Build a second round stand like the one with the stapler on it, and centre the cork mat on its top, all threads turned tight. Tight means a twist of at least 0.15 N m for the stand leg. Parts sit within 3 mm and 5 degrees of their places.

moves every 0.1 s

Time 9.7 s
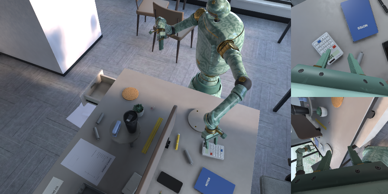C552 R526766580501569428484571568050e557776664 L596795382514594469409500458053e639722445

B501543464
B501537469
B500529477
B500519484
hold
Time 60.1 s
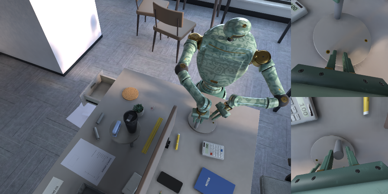C552 R584807433500600500401500512037e557742498 L618820451438576481471500596019e724771455

R500500501500450499500
R499500500499451500500
R499500500499466500500
hold
hold
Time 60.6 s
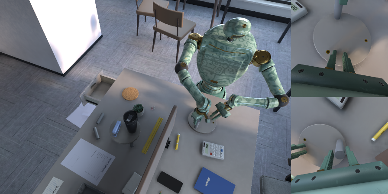C552 R584807433500600500415500447037e557740498 L618820451438576481471500596019e724771455

R500500500500500500480
hold
hold
hold
R501500501501502499500
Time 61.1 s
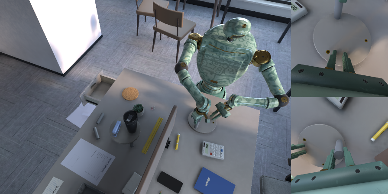C552 R584807433500600499415499447025e556740498 L618820451438576481472500596019e724771455

R501500500501519500500
R502500500501541500490e501507500
R501500500501552500500
R500500500501556500500
R499499500501555500500
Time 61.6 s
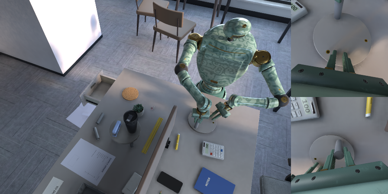C552 R585807433499600499403500525025e556743499 L618820451438576481472500596019e724771455

R499499500501556500500
R498499500501556499500
R498499499501556499500
R498499499501555500500
R498499500501556500500
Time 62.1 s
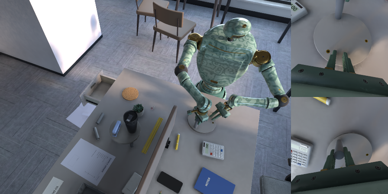C552 R585807433500600500472500596025e557746499 L618820451437576481472500596020e724771455

R498499500501557500500e500510503
R498498500501556500500
R499498500501556500500
R500498500501554499500
R500498500501538500500
